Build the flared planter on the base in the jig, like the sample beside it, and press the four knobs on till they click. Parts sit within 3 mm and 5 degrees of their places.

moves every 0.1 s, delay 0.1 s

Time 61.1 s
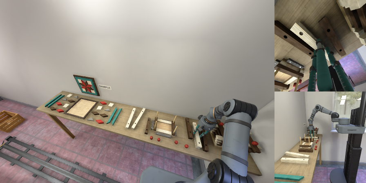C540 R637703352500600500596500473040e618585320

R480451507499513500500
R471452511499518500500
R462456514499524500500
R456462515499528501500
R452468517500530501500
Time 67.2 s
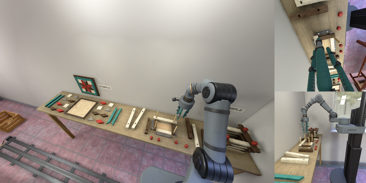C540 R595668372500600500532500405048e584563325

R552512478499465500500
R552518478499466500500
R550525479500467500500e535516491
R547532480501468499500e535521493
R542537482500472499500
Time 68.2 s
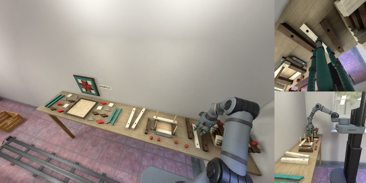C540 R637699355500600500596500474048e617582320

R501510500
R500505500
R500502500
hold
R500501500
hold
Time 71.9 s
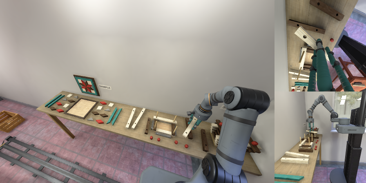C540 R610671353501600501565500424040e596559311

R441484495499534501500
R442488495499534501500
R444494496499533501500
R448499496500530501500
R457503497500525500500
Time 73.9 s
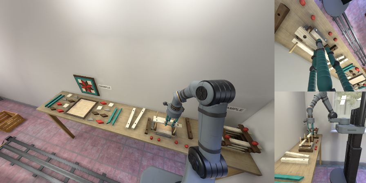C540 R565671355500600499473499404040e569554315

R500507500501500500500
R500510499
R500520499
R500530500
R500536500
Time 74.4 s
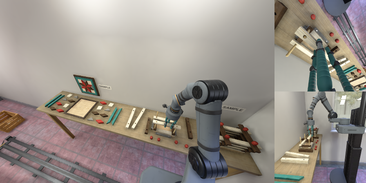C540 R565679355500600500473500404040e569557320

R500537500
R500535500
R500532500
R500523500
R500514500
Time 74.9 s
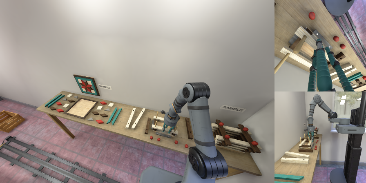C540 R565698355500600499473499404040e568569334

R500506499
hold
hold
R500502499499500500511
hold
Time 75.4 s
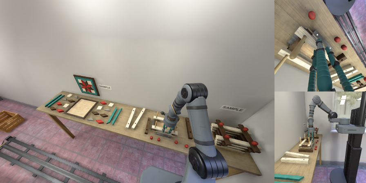C540 R565700355500600500473500404040e567571336

hold
hold
hold
hold
R500495501
R500487501
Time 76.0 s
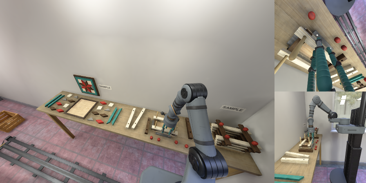C540 R565700355500600500473500404052e567571336

R498476501500497500506
R493464503500492500500
R485463506500484500500
R477471509500474500500
R472482511499468500500
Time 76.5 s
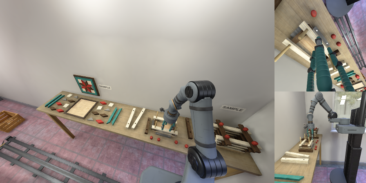C540 R562686357500600500486500401057e566562328

R470492512499466500500
R470499512500465500500
R470504512500465500500
R470508511500465500500
R470513512500465501500e483514511
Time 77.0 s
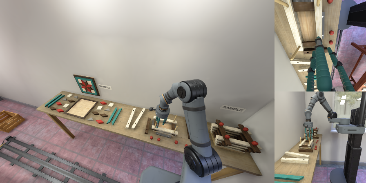C540 R546682363501600500548500412057e556562328

R471517512500466501500e482518514
R473521511500468501500e481520515
R475524509501472500500
R479525507501477500500
R486521506500483501500
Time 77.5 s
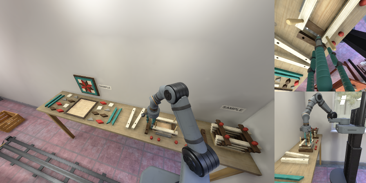C540 R530692368501600499590499456057e545572336

R492514504500490501500
R496508502501496501500
hold
R500500499500500500500
hold
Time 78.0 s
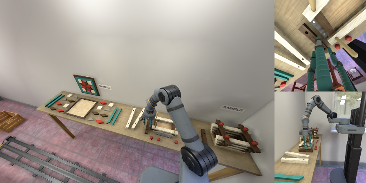C540 R526699370500600500596500473058e541578339

hold
R502505501
R504511502
R503516502500499500500
R501517501
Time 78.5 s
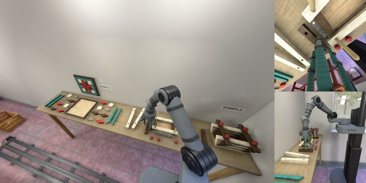C540 R527701371500600499596500473057e541580341

R500514500
R500509500501500500460
R500505499501500500460
R501503500500500500460
R500502500500500500460
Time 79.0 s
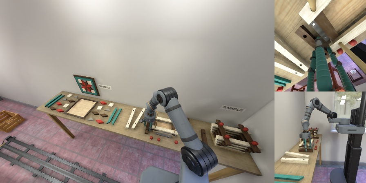C540 R527708371500600500597500474053e540584343

R500501500500500500460
R500500499500500500490
R500500500500501500490
R500500500500500500490
hold
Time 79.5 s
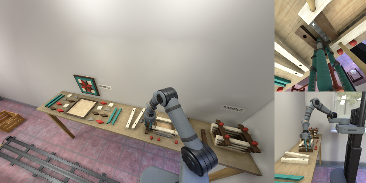C540 R527708371500600500596500474041e540584343

R500500500500500500500
hold
hold
R500493500
R499484499
R496470498
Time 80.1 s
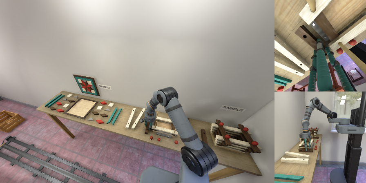C540 R527706371500600500596500474040e540583342

R494459497
R494453497
R497452497
R503452498
R510454499
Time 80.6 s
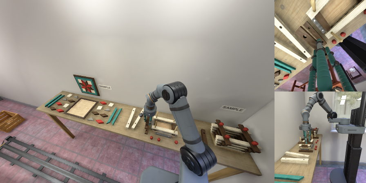C540 R525683369500600501597500474040e542569333

R521458499
R530463498
R539473496
R545482496
R548492496
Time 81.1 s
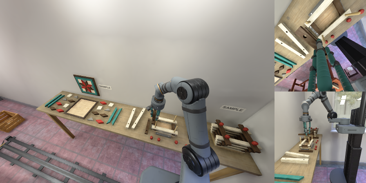C540 R540663368500600501597500474040e554557322

R549499496
R548504495
R545506496
R538507496
R530507497
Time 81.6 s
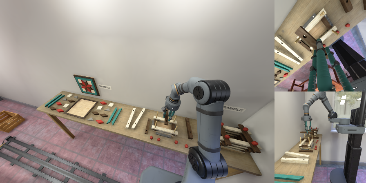C540 R565664366500600500597500474040e568556319

R520505498500501499500
R511503499
R505502500
R502502500
hold
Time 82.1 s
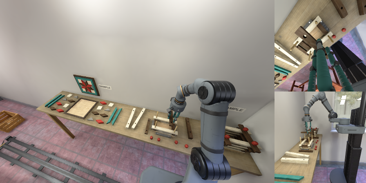C540 R573666365500600500596500473040e574557319

R500501500
hold
hold
hold
R507500498
R515501496
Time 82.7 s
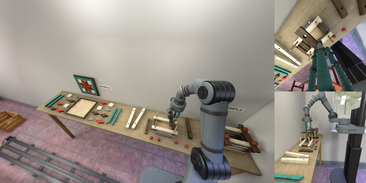C540 R574667365501600500596499473040e574557319

R524503493
R529505492
R523507494
R513509496
R505509498
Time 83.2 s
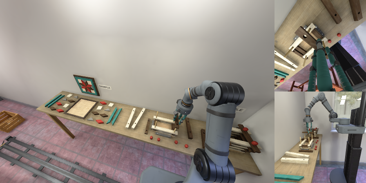C540 R585669362500600500596500473040e580557318

R501507500500500500500
R500506500
R500508500
R500516500
R500525500
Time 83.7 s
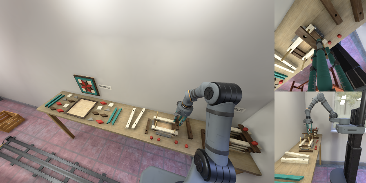C540 R586674362500600500596500473040e582559320

R500531500
R500533500
R500532499e504520515
R499528499e503517512
R500520500e502513509
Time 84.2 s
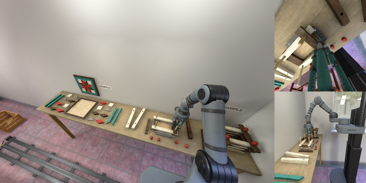C540 R586691361500600500596500473040e583568328

R500512500
R500505500
R500501500
hold
hold
R500501500500500500511
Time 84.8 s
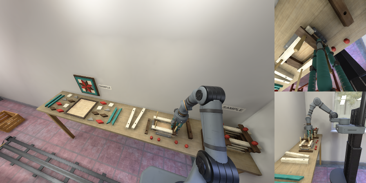C540 R586696362500600500596500473040e584572331

hold
hold
hold
R500495500
R500488500
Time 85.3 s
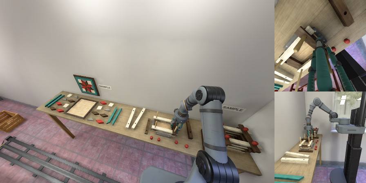C540 R586696361500600500596500473051e584572331

R500477500500500500506
R500463500
R500454500
R499451500
R495451501
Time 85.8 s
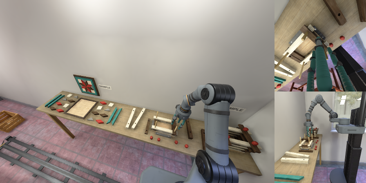C540 R586680361500600500596500473057e583563323

R487454503
R475462504
R463472506
R455484508
R451496508
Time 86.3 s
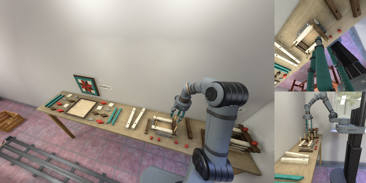C540 R576658363500600501596500473057e575554313

R450506508
R451512507500499500500
R453517507
R455521507
R457526506
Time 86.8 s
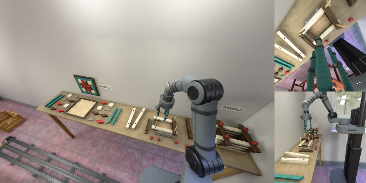C540 R550661367501600500596499474057e561555319

R460530506
R464534505
R469538504
R478542503501500501494e483526519
R489545502
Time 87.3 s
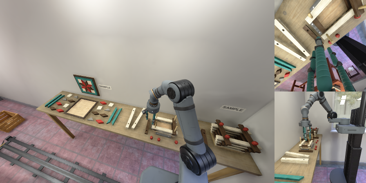C540 R529679369501600499596499474057e545565331

R498543501
R500537500
R500527500
R501517500
R501509500500500500506
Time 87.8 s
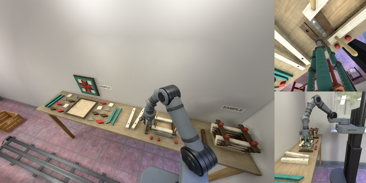C540 R525700370500600500596500474051e540578339

R501505500
hold
R500501500
R500501500
hold
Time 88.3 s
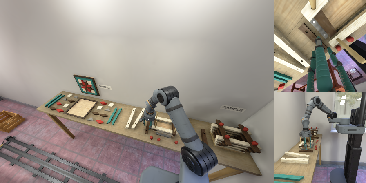C540 R526703370500600500596500474057e540581341

hold
hold
R502505501500501500500
R504511503500502500500
R504517503
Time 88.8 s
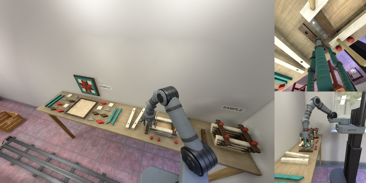C540 R526705371500600500596500473057e540581342

R502519501500501500500
R500515500
R500509500501500500460
R500506500501500500460
R500504500500500500460
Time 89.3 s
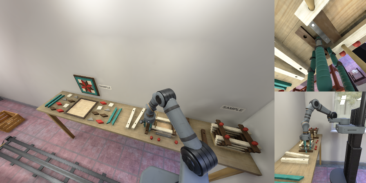C540 R527712371500600500596500472056e539587345

R500501500500500500460
R500500500500500500460
R500500500500500500490
R500500500500500500490
R500500500500500500490
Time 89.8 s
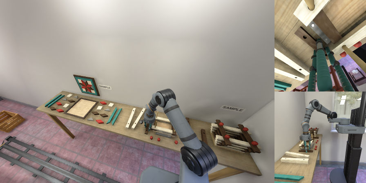C540 R527713371500600500596500471041e539588345

hold
hold
R500492500
R500481499
R497467496
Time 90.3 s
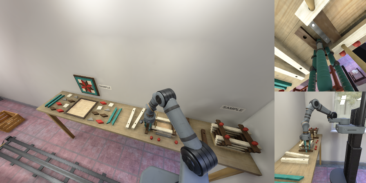C540 R527710371500600500596500471040e539587344

R495456494
R495450495
R497449497
R503449499
R510450500
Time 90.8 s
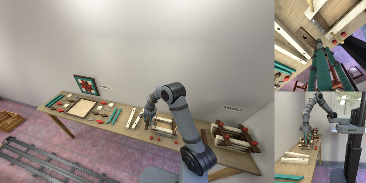C540 R525685369500600501596500472040e542570334

R520454501
R529459503499499500500
R539469504
R544481504
R540495504
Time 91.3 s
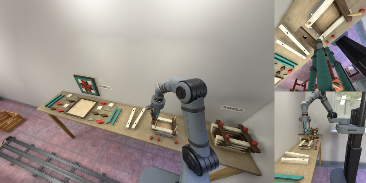C540 R540664370500600500596500472040e553558324

R531506503500499499500
R520510502
R510509501
R504506500
R501503500
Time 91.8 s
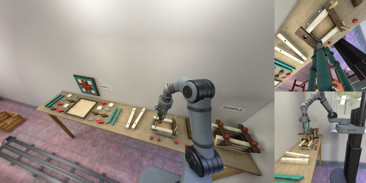C540 R552667371500600500596500473040e561559324

hold
R499501500
hold
hold
hold
R493501502
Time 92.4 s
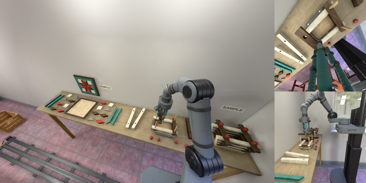C540 R552668371501600500596499473040e561559325

R486503504
R483507505
R485510504
R492509502
R498507500
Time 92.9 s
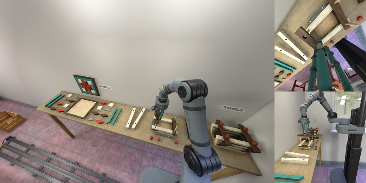C540 R546670373501600500596499473040e557561328

R500507499
R501508500
R500515500
R500523500
R500530500
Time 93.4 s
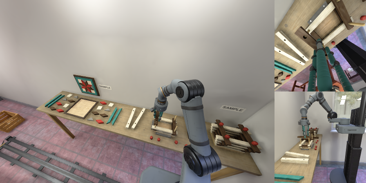C540 R545676373501600500596499473040e556564331

R500534500
R500534500
R500530500
R500521499
R500512500
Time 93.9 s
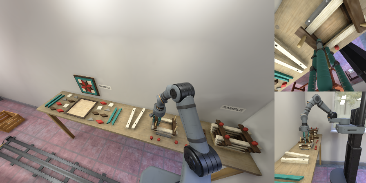C540 R545693373501600499596499473040e554573339

R500505500
hold
hold
R500501500500500500512
hold
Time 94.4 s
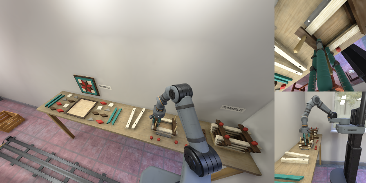C540 R545696373500600500596500473040e554575340

hold
hold
hold
hold
R500496500
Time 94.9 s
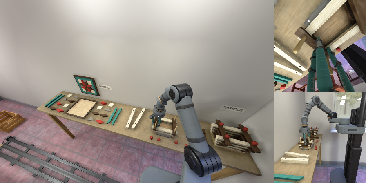C540 R545697373500600500596500473052e554575340

R500488500
R500476500500500500506
R500463500
R500455500
R500453500
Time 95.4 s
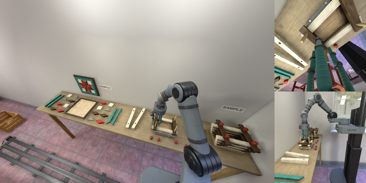C540 R545684373500600500596500473058e555569335

R499459501
R497468502
R488482505
R475496510
R465508514
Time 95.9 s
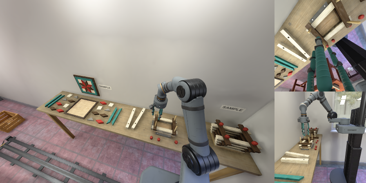C540 R542667374500600500596500473058e555560327

R459517517
R458522518e472523520
R459524517e472525519
R460525516e471526518
R459526517
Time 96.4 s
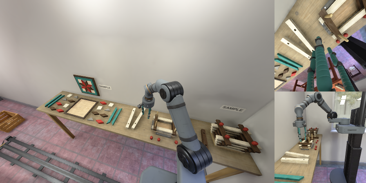C540 R520677383501600499596499473058e541571337

R459527517
R460526517
R461525517501500501494
R461525517
R464523515
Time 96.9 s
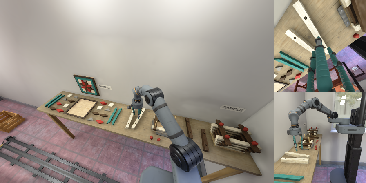C540 R498691392500600499596499473055e524588347

R469518513502500500506
R478512510
R486508507
R493504504
R497502502
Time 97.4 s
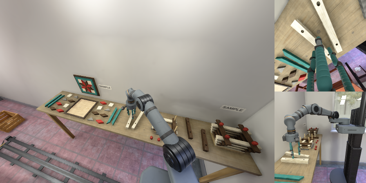C540 R485699397501600500596499473058e512603350

hold
hold
hold
R499505501
R499511502
R499516502
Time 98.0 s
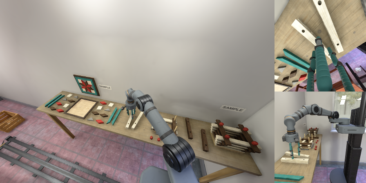C540 R484700397500600500596500473058e511604350

R499517501
R500514500
R500509500500500500460
R500505500500500500460
R500503500500500500460
